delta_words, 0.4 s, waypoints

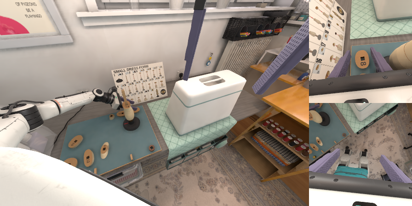R 138 116 187, 0 100 0, 94 0 -35, 128. L -155 556 535, 69 65 30, 42 -2 -91, 63. Base. Camera 632, 0 70 71, 100 0 0

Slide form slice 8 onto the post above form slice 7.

R right 0 L right 2 down 43 away 1 tipaway 2 cw 1 B500500500
